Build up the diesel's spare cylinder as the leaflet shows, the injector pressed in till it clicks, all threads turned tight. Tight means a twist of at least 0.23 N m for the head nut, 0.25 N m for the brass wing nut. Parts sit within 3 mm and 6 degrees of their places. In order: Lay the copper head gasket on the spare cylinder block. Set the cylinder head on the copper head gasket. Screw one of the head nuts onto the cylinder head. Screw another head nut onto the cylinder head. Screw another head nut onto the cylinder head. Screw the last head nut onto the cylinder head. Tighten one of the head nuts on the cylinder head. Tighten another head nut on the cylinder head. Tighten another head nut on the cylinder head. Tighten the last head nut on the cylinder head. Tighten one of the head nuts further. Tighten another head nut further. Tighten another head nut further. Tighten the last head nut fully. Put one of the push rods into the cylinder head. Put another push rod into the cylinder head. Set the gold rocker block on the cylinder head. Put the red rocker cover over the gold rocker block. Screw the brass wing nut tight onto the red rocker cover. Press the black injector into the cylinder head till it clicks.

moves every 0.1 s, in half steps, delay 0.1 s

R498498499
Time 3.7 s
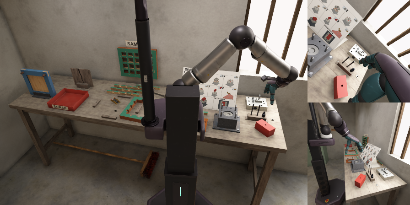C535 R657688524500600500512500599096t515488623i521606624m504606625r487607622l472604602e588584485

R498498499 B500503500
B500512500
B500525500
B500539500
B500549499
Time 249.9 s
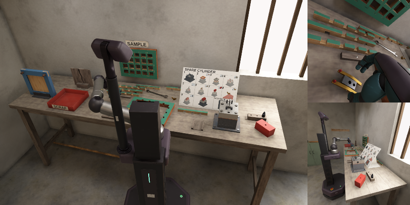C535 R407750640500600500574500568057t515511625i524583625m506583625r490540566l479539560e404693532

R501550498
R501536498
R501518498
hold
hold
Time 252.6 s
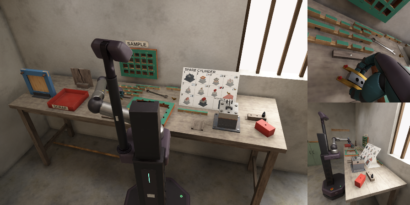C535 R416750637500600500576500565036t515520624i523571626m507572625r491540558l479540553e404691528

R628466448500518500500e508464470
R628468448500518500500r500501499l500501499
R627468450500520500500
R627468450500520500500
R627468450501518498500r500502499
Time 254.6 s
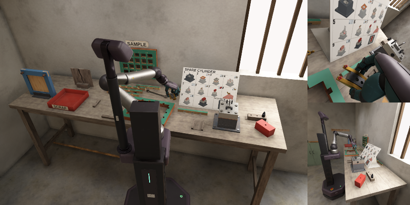C535 R525724596500600500599500516036t515520624i523571626m507572625r490543556l478542551e427658538

R628468448500520500500
R627466450500520500500
R627466450501518498500
R627468450501518498500
R628468448501518498500
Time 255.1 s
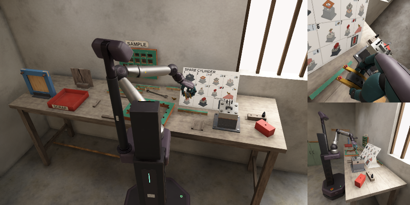C535 R552717586500600500600500502036t515520624i523571626m507572625r490543556l478542551e444650549

R627468450500518500500
R628468448500518500500
R628468448500518500500
R628468448501518498500
R627466450501520498500e609506537
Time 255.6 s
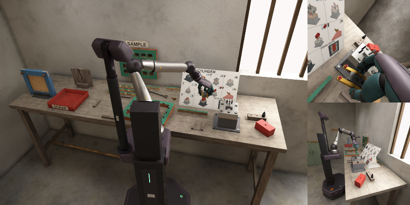C535 R579711575499600500599501489036t515520624i523571626m507572625r490543556l478542551e466644557

R626468449501520498500e611514536
R626468449501518498500e615520534
R624472448501518498500
R605486456501514498500
R572510469501510498500
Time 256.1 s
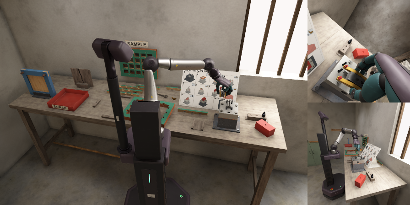C535 R606704565500600500597500476036t515520624i523571626m507572625r490543556l478542551e491647564

R538522483500506500500
R514518492
hold
R498500496501500498500
hold
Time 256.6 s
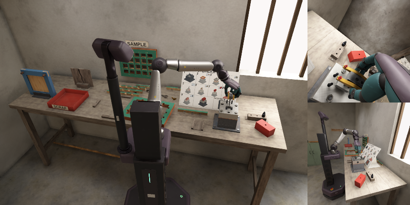C535 R616707561499600500596500471036t515520624i523571626m507572625r490543556l478542551e501650567

hold
R497500498502500497500
R496506500
R496512500503502495500
R497516498
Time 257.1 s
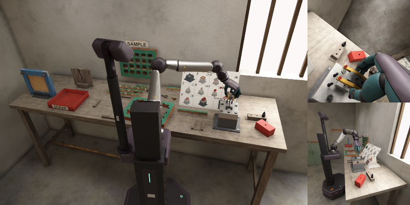C535 R616708561501600501596499471036t515520624i523571626m507572625r490543556l478542551e500650566

R497520498
R498524496
R498534499
R499540497
R499538497
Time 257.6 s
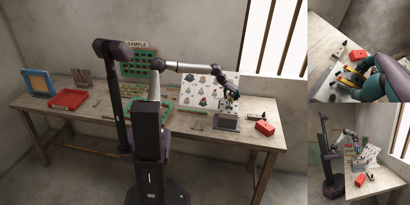C535 R616713561503600502595498470036t515520624i523571626m507572625r490543556l478542551e499650567

R499530497
R498522499
R498518499
R499512497
hold
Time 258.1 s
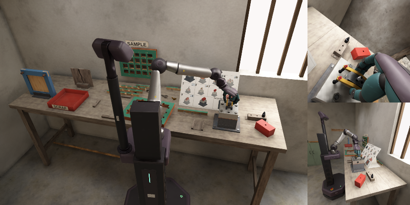C535 R616720561502600502595498470036t515520624i523571626m507572625r490543556l478542551e500652569

hold
R498500499
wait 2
Rt501507499i500496499m499496499
Rt500500501i500499500m500499500
Rt500498500i500502500m500502500
Rt500496500i500504500m500504500
Rt500491500i500512500m500511500r500499502l500499501
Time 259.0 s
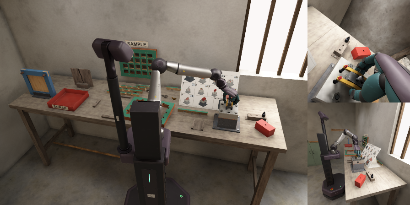C535 R616720561502600502595498470039t515518625i524572626m506573626r490543556l478542551e500652569

R499500497t500484500i500518500m500518500r500497503l500499503
Rt500487500m500514500r500498506l500499503
Rt500493499i500507499r500499504l501499506
hold
Rr500500502l501499504
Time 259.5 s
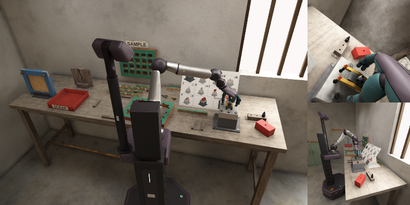C535 R616721561502600502595498470073t515503625i524591626m506591626r490540561l478540555e500652569

R498488499r500500502
R498472499r500500502
R505444496500496500500r500500502
R516418489502492501500r500500502
R543416474500482500500r500500502
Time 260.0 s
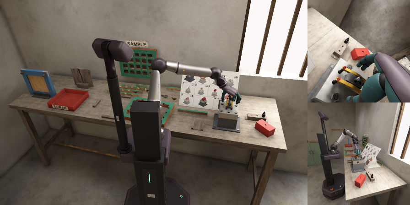C535 R616717562502600502596498471073t515503624i524591625m506591626r490540564l479539559e500651568

R576436459500470500500e572478445
R604470446499458502500e605490437
R620498439499452502500e625502430
R625518435500450500500e634516424
R625526435500448500500e638532421
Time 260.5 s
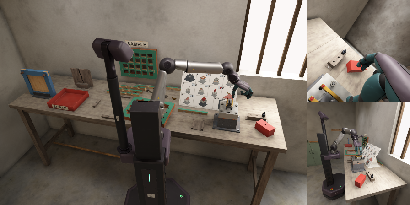C535 R632706554501600501600499493073t515503624i524591625m506591626r490540566l479539559e516648556

R625530435501448498500e640550418
R624536436501448498500
R616550439501452498500
R603572445501458498500
R580596455501466498500
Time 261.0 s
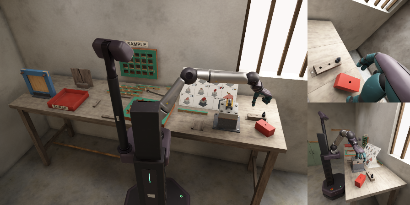C535 R658712541500600500595500530073t515503624i524591625m506591626r490540566l479539559e545659539

R555616470501476498500
R531614483
R513594494
R502564497500498500500
hold
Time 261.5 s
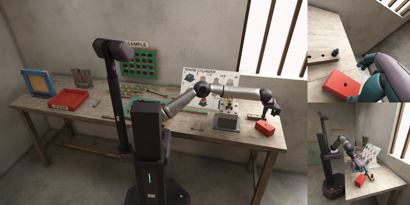C535 R671734534500600501589500545073t515503624i524591625m506591626r490540566l479539559e560674529

R498512499
hold
hold
hold
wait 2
R496498500
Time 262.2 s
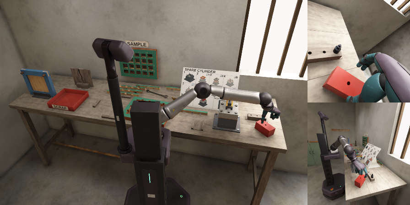C535 R671739534500600500589500546073t515503624i524591625m506591626r490540566l479539559e561675529

R493498500
hold
hold
hold
hold
R500518500
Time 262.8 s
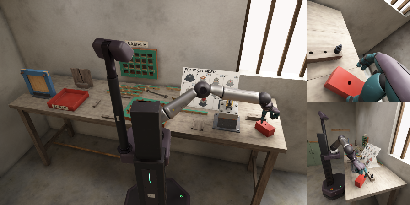C535 R670739535500600500589500546073t515503624i524591625m506591626r490540566l479539559e560674530

R500538500
R500560500
R501564498499502497500
R499556497
R498540499
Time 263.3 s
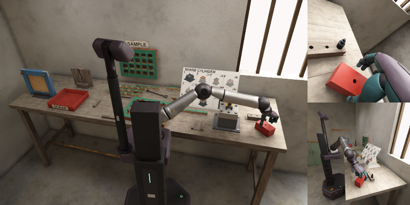C535 R671748534500600500589500545073t515503624i524591625m506591626r490540566l479539559e562677530

R497520501500500500500
hold
R498502499
hold
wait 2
Rt500507500i500494500m500495499
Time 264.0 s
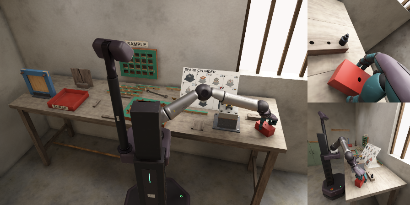C535 R671753535500600500589500545073t515503624i524591625m506591626r490540566l479539559e563678530

hold
Rt500506500i500494500m500495500
Rt500505500i500494500m500495500
Rt500505500i500494500m500495500
Rt500505500i500495500m500495500
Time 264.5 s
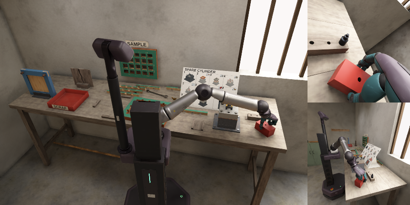C535 R671753535500600500589500545057t515511624i524582625m506584625r490540566l479539559e563678530

Rt500499500i500495500m500495500
Ri500500501m500495500
Rt500506500i500499500m500499500
Rt501514499i500496499m500499499r500500497l500500498
R498496499t501518498i499493499m500496499
R498490499t501515499m500494499r500500497l501500497e499502506
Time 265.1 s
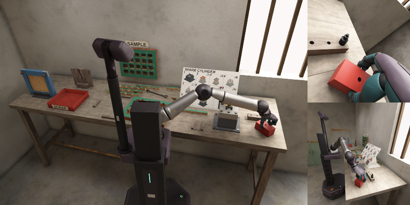C535 R671753535500600500589500545052t515513624i524580625m506581625r490540564l479539558e563678530

R498478499i499491499m500492499r500500497
R496462500r500500497l501501498
R495444501r500500497l500500498
R485418505500506500500t500515498r500500497l500500498
R471394513500510500500
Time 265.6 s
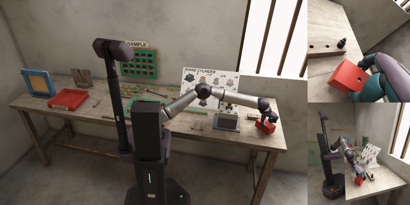C535 R670746535500600500589500545051t515513625i524579625m506580625r490540560l479539555e562677531

R448384525500520500500m500494499r500501498l500501498
R428386534500526500500
R414398542500534500500
R404408548500538500500t501515498r499501498l500501499e390424574
R399414549500540500500e384436578
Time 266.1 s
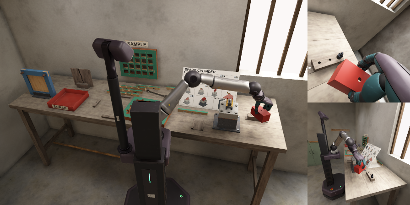C535 R658724541500600500596500529051t515513625i524579625m507580625r491541558l479540552e548661539

R396416550499542502500
R396416550499542502500t502515498r500502499l500501499
R396416550499542502500
R396416550500542500500
R396418550500542500500
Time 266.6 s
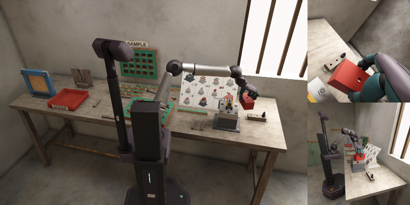C535 R636706552500600500600500499051t515513625i524579625m507580625r490543556l478542551e523649554

R396434550499542502500
R401456548499538502500e408506550
R428492534499528502500e435512543
R458522519
R484528504499508502500
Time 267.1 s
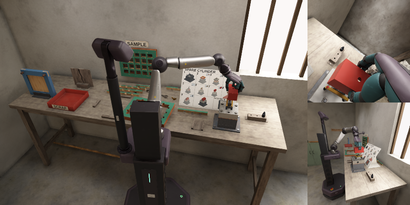C535 R617697562501600501596500472051t516513625i524579625m507580625r490543556l478542551e502647563

R496518500
R498504499
hold
hold
hold
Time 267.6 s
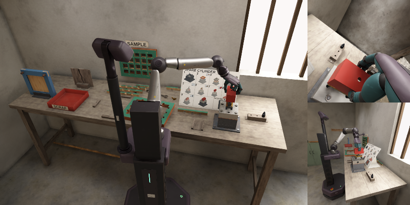C535 R616700562500600500595500470051t516513625i524579625m507580625r490543556l478542551e500649565

hold
hold
R499498497
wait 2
R499504497497498501500
R499510497496498500500
R499522497t500515498
R501532498497500501500
R499542497
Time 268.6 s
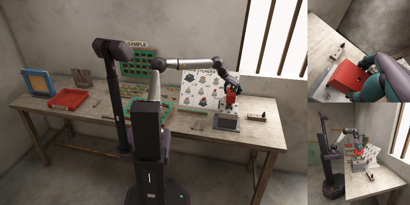C535 R616703562500600498596500471051t515513625i524579625m507580625r490543556l478542551e500649566

R499550497
R498554499
R498554499
R499542497
R499532497
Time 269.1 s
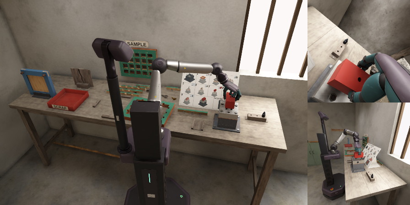C535 R616714562499600498596500471051t515513625i524579625m507580625r490543556l478542551e501651568

R499522497
R499518497
R499512497
hold
Ri500492500m499493498
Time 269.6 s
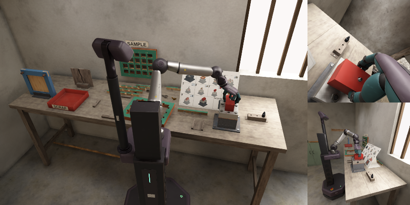C535 R616718562499600498596500471051t515513624i524579625m507580625r490543556l478542551e502652569

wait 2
R498502499t500508499i500496499m500496499
Rt501500500i500500499m501500500
Rt500498500i500502500m500502500
Rt500496500i500504500m500504500
Rt500493500i500508500m500508500r500499502l500499501
Rm500506500r500496503l501497503
Rt500497500i499503500r500499505l500499504
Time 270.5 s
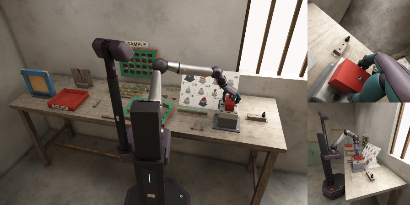C535 R616719562499600498596500471061t515509624i524585625m506585625r490543556l478542551e502653570

Rr500499504l500499503
R499490497r500501505l501499505
R499478497
R498464499r500500503l501500504
R498454499r500500502l500500502
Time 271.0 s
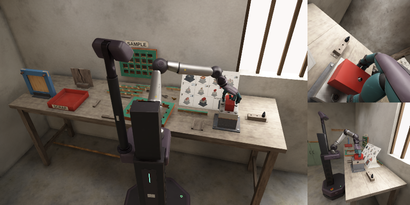C535 R616718562499600498596500471067t515506624i523588625m506588625r490541563l479539558e502652569

R499450497
R499454497r500499501
R499466497
R498480499
hold
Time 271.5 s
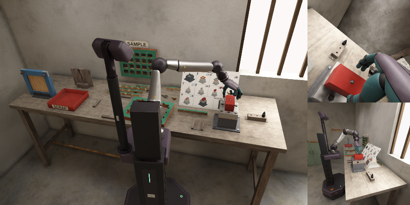C535 R616709562499600498596500471067t515506624i523588625m506588625r490540566l479539560e501650567

hold
hold
R498482496
R498466496
R499456497e499496495
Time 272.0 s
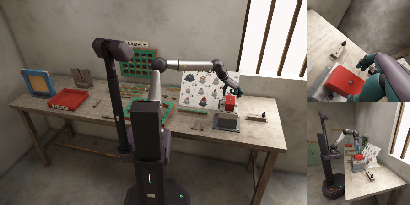C535 R616706562499600498596500471067t515506624i523588625m506588625r490540566l479539560e501650567

R499458497e499498497
R499474497
R498486499
hold
R499498497
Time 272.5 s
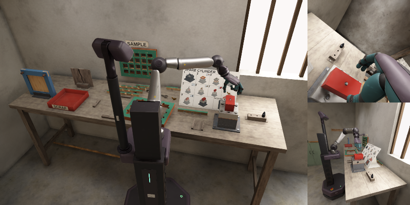C535 R616700562499600498596500471067t515506624i523588625m506588625r490540566l479539560e500649566

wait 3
B499499500
B493494500
B482485500
B470475500
B461467499
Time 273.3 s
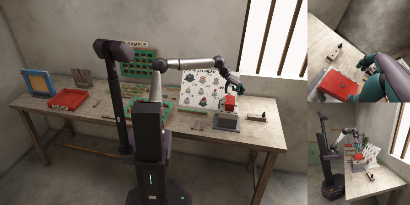C535 R619700557500600497596500471067t515506624i523588625m506588625r490540566l479539560e503649562

B457463499
B459465500
B465471500
B476480500
B489490500
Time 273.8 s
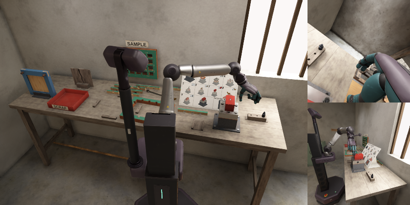C535 R634700534499600498596500471067t515506624i523588625m506588625r490540566l479539560e518649540

hold
hold
hold
hold
hold
